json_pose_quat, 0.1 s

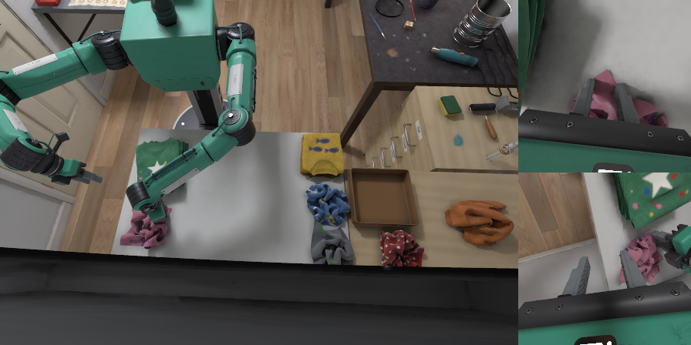R 573 -290 170, 2 29 -96, 10 95 29, 44. L 661 -90 15, 0 -1 -100, 94 34 0, 30. Base. Camera 905 272 970, -37 1 -93, 6 100 -1
{"right": {"position": [0.573, -0.290, 0.170], "rotation": [0.003, 0.051, 0.988, 0.145], "gripper": 0.044}, "left": {"position": [0.661, -0.090, 0.015], "rotation": [0.001, 0.573, 0.820, -0.003], "gripper": 0.030}, "base": [0.000, 0.000, 0.000]}

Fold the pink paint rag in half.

{"right": {"position": [0.573, -0.289, 0.170]}, "left": {"position": [0.661, -0.089, 0.011]}}
